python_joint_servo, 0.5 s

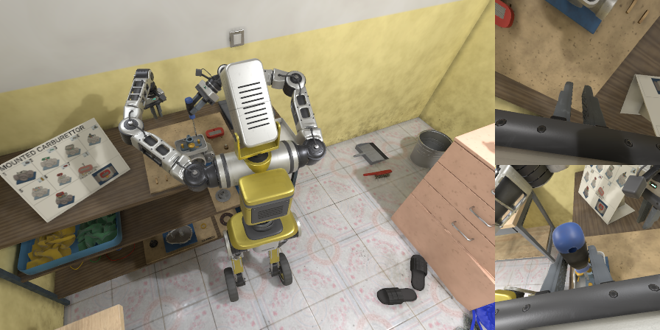R joints 115 8 -94 78 -27 50 -47, 391 187 355, -22 81 -55, 97 25 -1, 32. L joints 113 44 -104 62 103 -100 -138, 536 351 245, 0 0 -100, -42 91 0, 16. Torso joints 421. Base. Camera -554 189 1057, 63 -16 -76, -27 -96 -1
right.servo_j([2.006, 0.139, -1.643, 1.358, -0.475, 0.881, -0.821])
right.gripper.move(0.032)
left.servo_j([1.973, 0.770, -1.809, 1.085, 1.801, -1.750, -2.408])
left.gripper.move(0.016)
torso.move(0.421)
base.move(0.000, 0.000, 0.000)

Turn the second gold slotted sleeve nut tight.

right.servo_j([1.978, 0.164, -1.662, 1.411, -0.498, 0.835, -0.825])
right.gripper.move(0.023)
